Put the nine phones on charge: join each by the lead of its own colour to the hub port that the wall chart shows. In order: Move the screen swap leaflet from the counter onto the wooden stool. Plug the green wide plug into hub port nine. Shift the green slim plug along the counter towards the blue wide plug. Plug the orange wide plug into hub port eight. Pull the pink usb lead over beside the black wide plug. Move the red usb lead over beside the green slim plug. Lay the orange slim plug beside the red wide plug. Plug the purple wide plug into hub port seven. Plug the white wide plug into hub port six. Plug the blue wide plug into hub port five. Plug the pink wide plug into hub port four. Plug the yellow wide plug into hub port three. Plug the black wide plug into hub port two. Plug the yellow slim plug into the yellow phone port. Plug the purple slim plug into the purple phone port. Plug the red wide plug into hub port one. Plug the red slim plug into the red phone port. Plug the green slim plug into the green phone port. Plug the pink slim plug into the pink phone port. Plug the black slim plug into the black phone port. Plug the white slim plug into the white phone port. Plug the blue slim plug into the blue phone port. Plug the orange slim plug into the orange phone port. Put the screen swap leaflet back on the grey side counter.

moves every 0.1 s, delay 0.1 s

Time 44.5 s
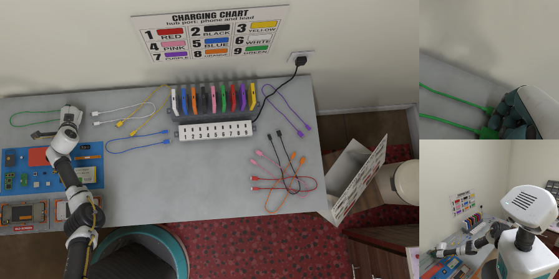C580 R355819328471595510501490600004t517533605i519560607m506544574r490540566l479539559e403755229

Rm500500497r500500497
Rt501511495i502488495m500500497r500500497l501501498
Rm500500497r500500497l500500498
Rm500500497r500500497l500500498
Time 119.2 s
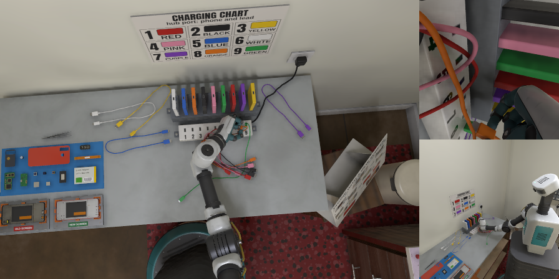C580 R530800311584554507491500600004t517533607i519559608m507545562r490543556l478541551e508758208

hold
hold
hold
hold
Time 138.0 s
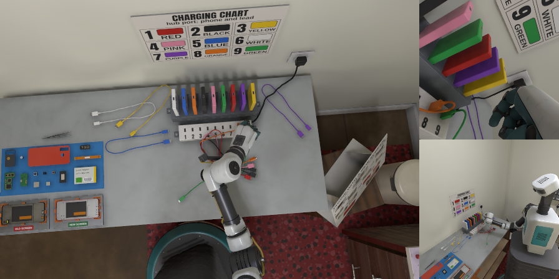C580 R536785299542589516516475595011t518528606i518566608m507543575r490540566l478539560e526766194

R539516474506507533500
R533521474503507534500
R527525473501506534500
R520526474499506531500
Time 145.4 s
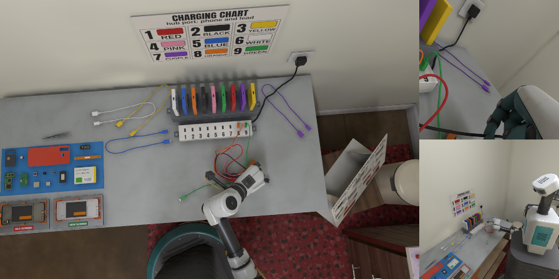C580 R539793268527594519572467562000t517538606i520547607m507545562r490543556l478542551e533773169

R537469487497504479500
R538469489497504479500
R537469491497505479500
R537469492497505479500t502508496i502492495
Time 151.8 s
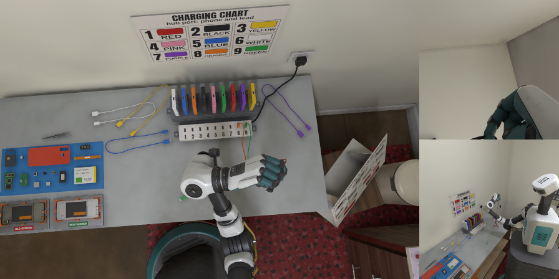C580 R543695257592519467535422552000t517538606i520547607m507545562r490543556l478542551e517757210

R459501487498503501500
R468501489
R477501492499501500500
R488501496t502510495i502491493
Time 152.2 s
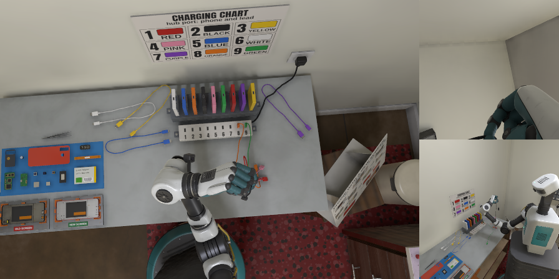C580 R525695252591519463538424553000t517538606i520547607m507545562r490543556l478542551e497757206

R496501498500501500500t501506497i501494496
Rt501505498i501495497
R500501499
hold
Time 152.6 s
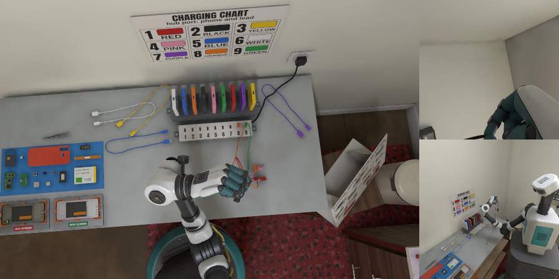C580 R523695251590519462538424552000t517538606i520547607m507545562r490543556l478542551e496757206

hold
hold
hold
hold
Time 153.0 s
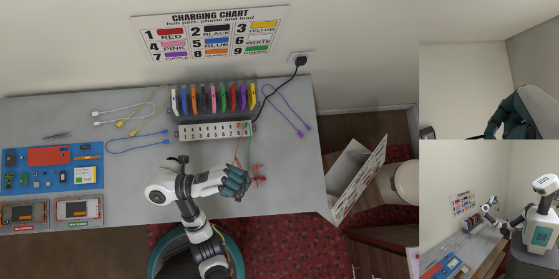C580 R523695252590519462538424552000t517538606i520547607m507545562r490543556l478542551e496757206

hold
hold
hold
hold
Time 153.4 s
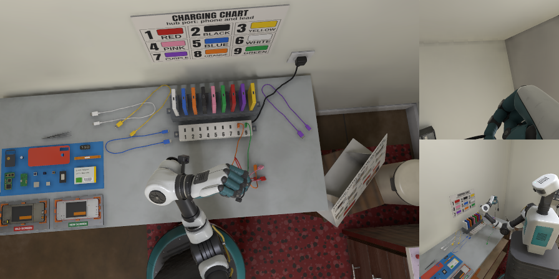C580 R523695252590519462538424552000t517538606i520547607m507545562r490543556l478542551e496757206

B500500505
B499500517
B499500533
B499501546
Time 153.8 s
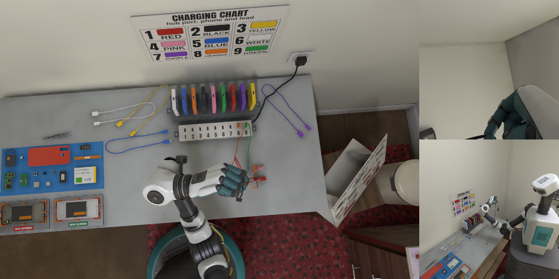C580 R519695253592519465536424554000t517538606i520547607m507545562r490543556l478542551e493757207

B499501557
B498501566
Ri501495496 B498501570
Rt501507497i501494496 B498501571
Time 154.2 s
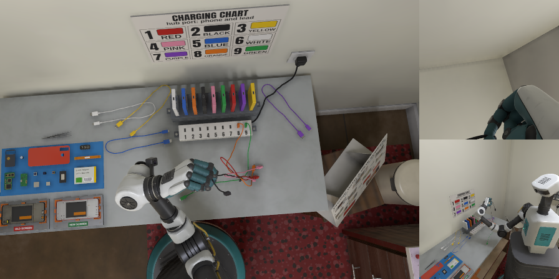C580 R501695258596519479528424559000t517538606i520547607m507545562r490543556l478542551e483757208

Ri501493495 B498501567
Rt501505497i501495496 B499501559
Rt501506497i501494496 B499501550
Rt501507497 B499501538
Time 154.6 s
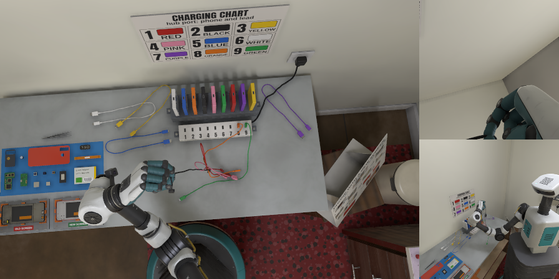C580 R476695260598519499515424563000t517538606i520547607m507545562r490543556l478542551e468757208

Rt501506498i501495497 B499500522
hold
hold
hold
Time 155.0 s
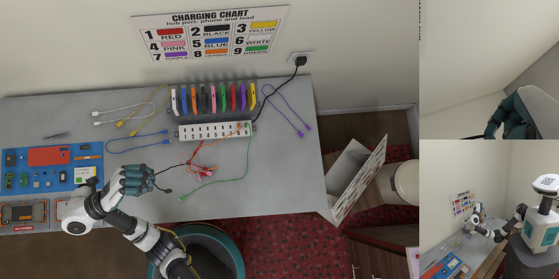C580 R467695259598519507511424564000t517538606i520547607m507545562r490543556l478542551e463757207

Ri501495496
hold
hold
hold
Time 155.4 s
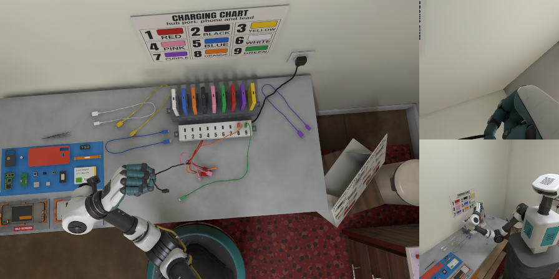C580 R467695259598519507511424564000t517538606i520547607m507545562r490543556l478542551e463757207

hold
hold
hold
R497490496
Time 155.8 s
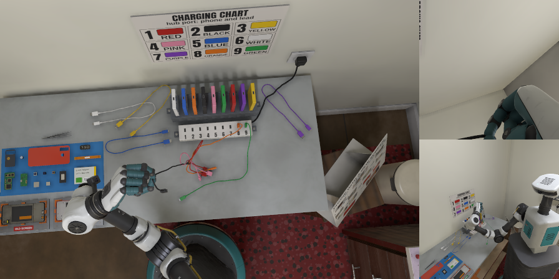C580 R467695259598519507511424564000t517538606i520547607m507545562r490543556l478542551e463757207

R494479493
R491469491
R489466490
R489464490
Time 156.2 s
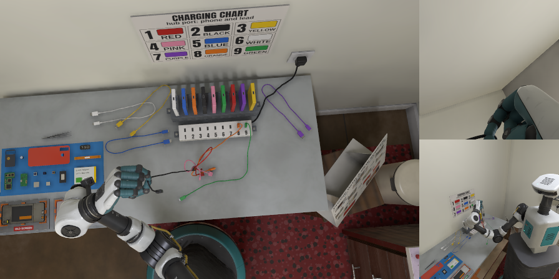C580 R465688257598519507511424564000t517538606i520547607m507545562r490543556l478542551e458753207

R489463489t501507497i501494496
R489463489t502508496i502493495
R489466489t502509495i502491494
R491472490t502510495i502490493
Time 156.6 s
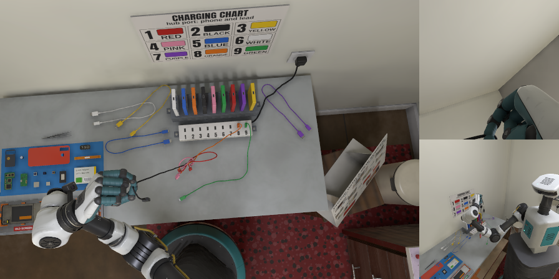C580 R460672254598520507511424564000t517538606i520547607m507545562r490543556l478542551e448744209

R494479493t502512494i502489492
R497489496t502512493
Rt502508496i502492494
Rt501505498i501495497
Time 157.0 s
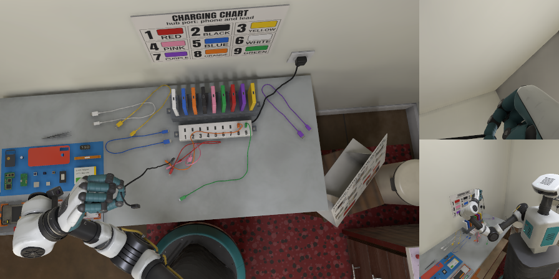C580 R457663251598520507511424564000t517538606i520547607m507545562r490543556l478542551e442737209

hold
Ri501495496
hold
hold
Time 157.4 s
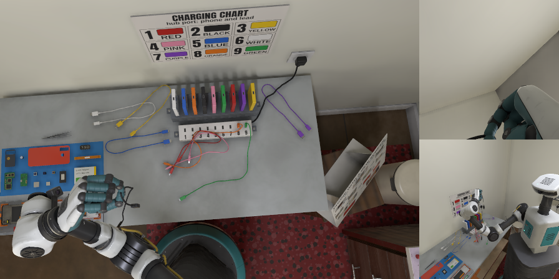C580 R457663251598519507511424564000t517538606i520547607m507545562r490543556l478542551e442737209

hold
hold
hold
hold
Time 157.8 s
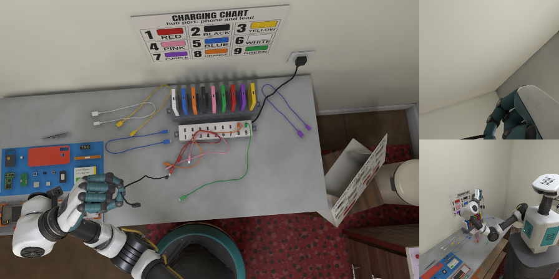C580 R457663251598519507511424564000t517538606i520548607m507545562r490543556l478542551e442737209

hold
hold
hold
hold
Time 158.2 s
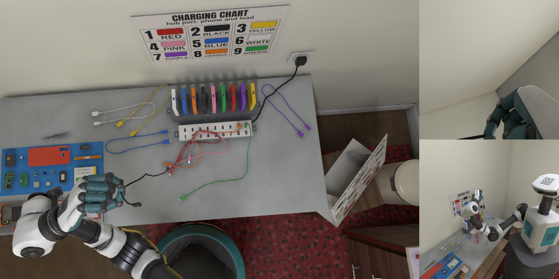C580 R457663251598519507511424564000t517538606i520548607m507545562r490543556l478542551e442737209

hold
hold
hold
hold
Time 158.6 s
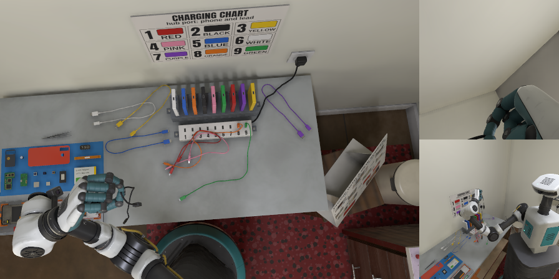C580 R457663251598519507511424564000t517538606i520548607m507545562r490543556l478542551e442737209

hold
hold
hold
hold
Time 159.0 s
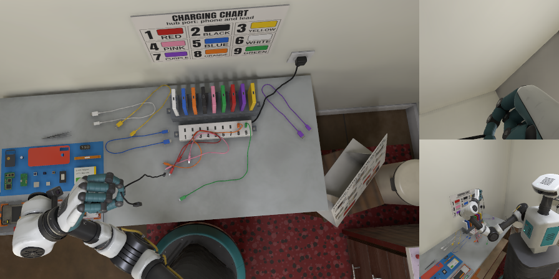C580 R457663251598519507511424564000t517538606i520548607m507545562r490543556l478542551e442737209

hold
hold
hold
hold
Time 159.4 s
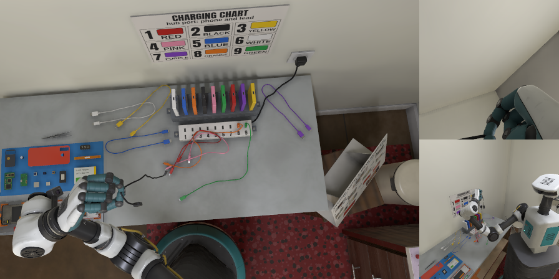C580 R457663251598519507511424564000t517538606i520548607m507545562r490543556l478542551e442737209

hold
hold
hold
hold
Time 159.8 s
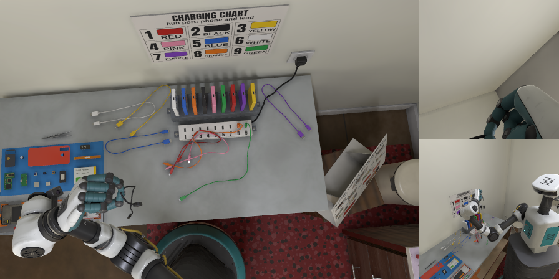C580 R457663251598519507511424564000t517538606i520548607m507545562r490543556l478542551e442737209

hold
hold
hold
hold
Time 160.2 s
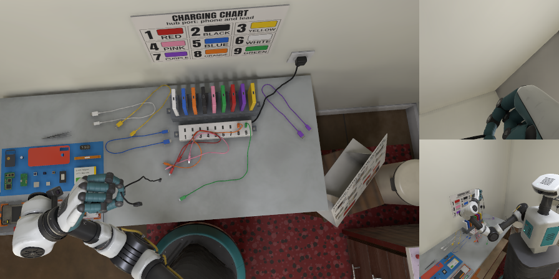C580 R457663251598519507511424564000t517538606i520548607m507545562r490543556l478542551e442737209

hold
hold
B500500499
B500500498
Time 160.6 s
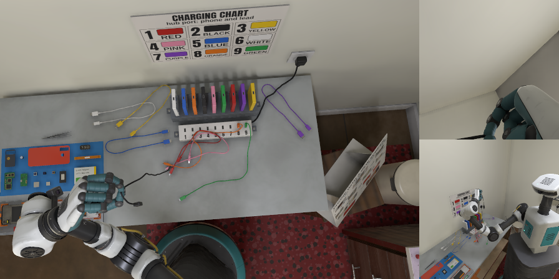C580 R457663251598519507511424564000t517538606i520548607m507545562r490543556l478542551e442737209

B500500496
B500500494
B500500492
B500499490
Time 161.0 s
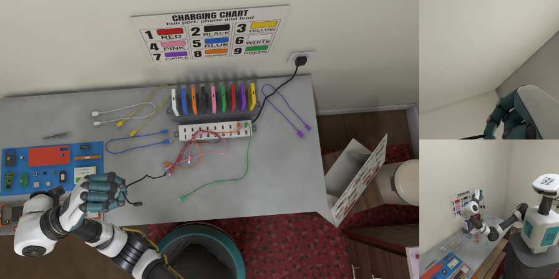C580 R459663251598519505511424564000t517538606i520548607m507545562r490543556l478542551e443737209

B499499489
B499500488
B500500486
B500500485
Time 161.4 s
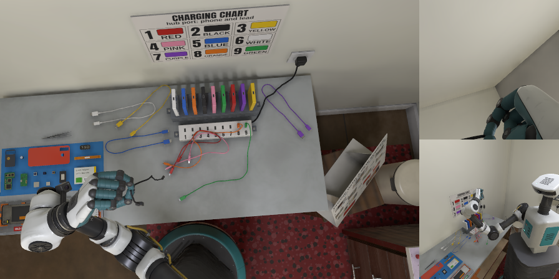C580 R463663252598519502514424564000t517538606i520548607m507545562r490543556l478542551e446737210

B500499484
B499499484
B499499483
B499500483
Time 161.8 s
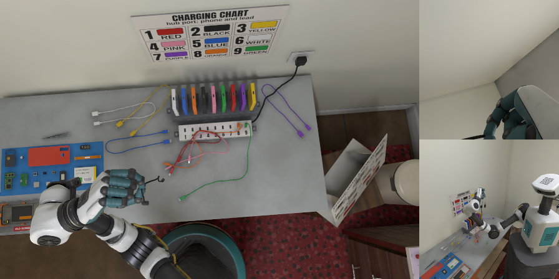C580 R468663253598519498517424563000t517538606i520548607m507545562r490543556l478542551e450737212

B500500483
B500500483
B500499483
B499499483
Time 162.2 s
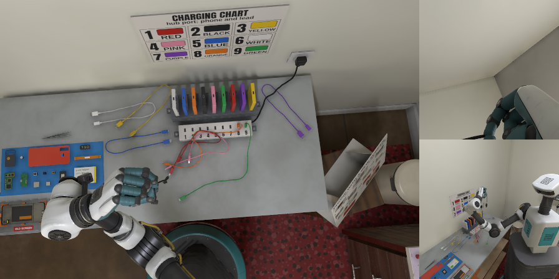C580 R475663252598519492520424562000t517538606i520548607m507545562r490543556l478542551e454737213

B499500484
B500500485
B500500486
B500499487
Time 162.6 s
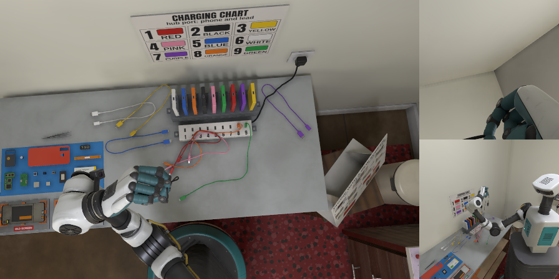C580 R481663252597519488523424561000t517538606i520548607m507545562r490543556l478542551e458737214

B500499489
B500500491
B499500492
B499500493
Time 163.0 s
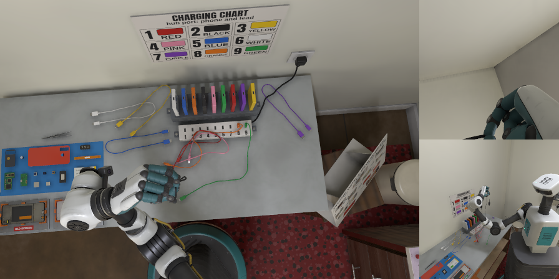C580 R485663252597519484525424560000t517538606i520548607m507545562r490543556l478542551e461737215

B500500495
hold
hold
B500500499
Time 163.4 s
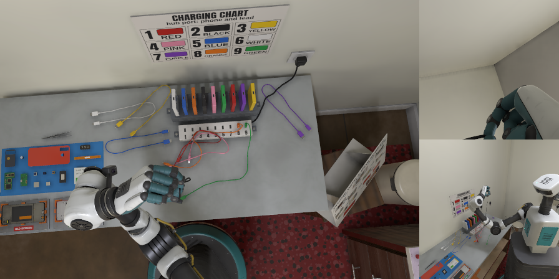C580 R487663252597519483526424560000t517538606i520548607m507545562r490543556l478542551e462737215

hold
B500500498
hold
B500500497
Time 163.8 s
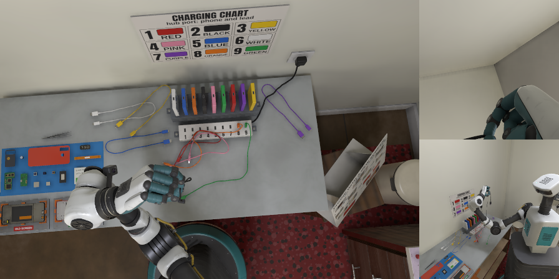C580 R487663252597519482526424559000t517538606i520548607m507545562r490543556l478542551e462737215

B500500497
B500500496
B500500496
B499499495
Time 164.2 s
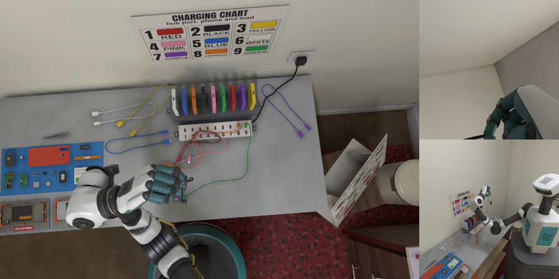C580 R488663252596519482527424559000t517538606i520548607m507545562r490543556l478542551e463737215

B499499494
B500500494
B500500494
B500500493
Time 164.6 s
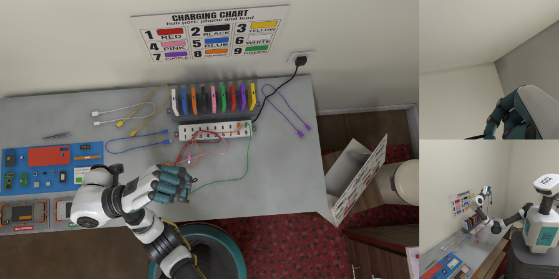C580 R491663252596519480528424559000t517538606i520548607m507545562r490543556l478542551e465737215

B500500493
B500500493
B500500492
B500500492
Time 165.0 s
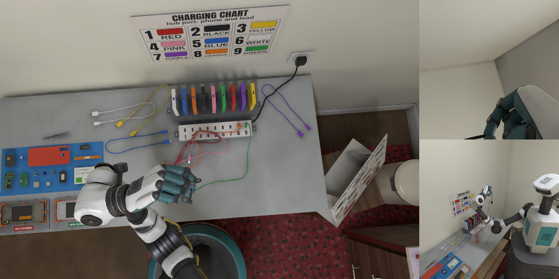C580 R493663251596519478529424558000t517538606i520548607m507545562r490543556l478542551e466737215

B500500492
B499499492
B499499491
B500500491
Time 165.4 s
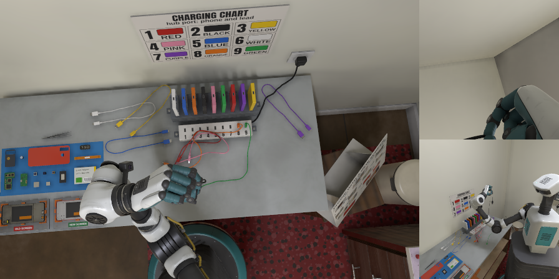C580 R496663251595519476530424557000t517538606i520548607m507545562r490543556l478542551e468737215

B500500491
B500500491
B500500491
B500500491
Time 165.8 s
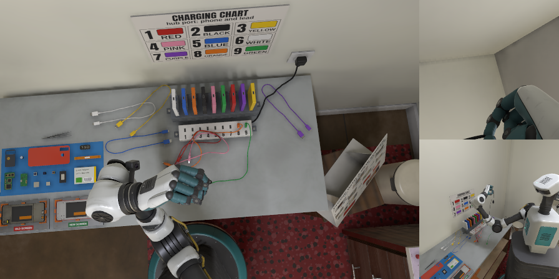C580 R499663250594519473532424557000t517538606i520548607m507545562r490543556l478542551e471737216

B499499492
B499499492
B500500491
B500500491
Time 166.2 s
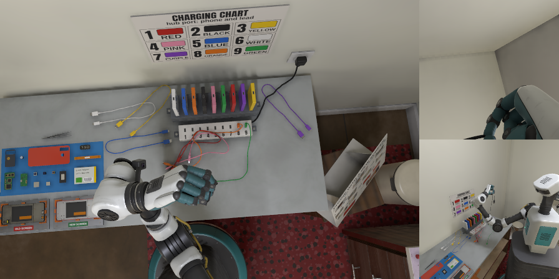C580 R503663249594519471533424556000t517538606i520548607m507545562r490543556l478542551e473737216

B500500492
B500500493
B500500493
B500500493
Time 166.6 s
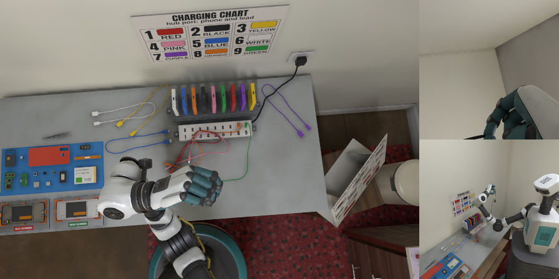C580 R505663249593519468535424555000t517538606i520548607m507545562r490543556l478542551e475737216

B500500493
B500500493
B500499494
B500499495
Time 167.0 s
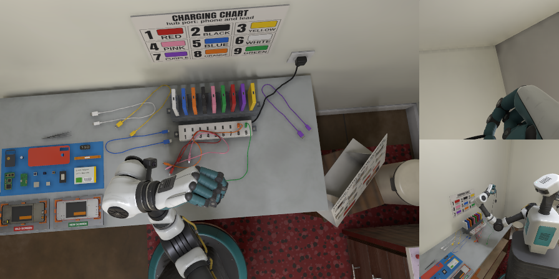C580 R508663248592519466536424554000t517538606i520548607m507545562r490543556l478542551e477737216

B499500495
B499500496
B500500496
B500500497
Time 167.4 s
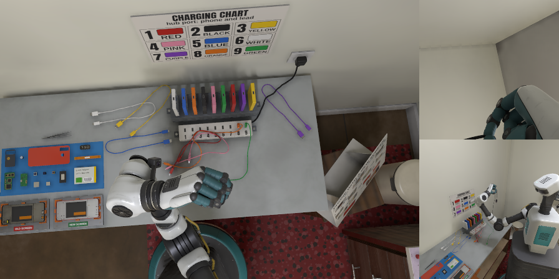C580 R510663248592519465537424554000t517538606i520548607m507545562r490543556l478542551e478737216

B500500497
hold
B500500499
hold
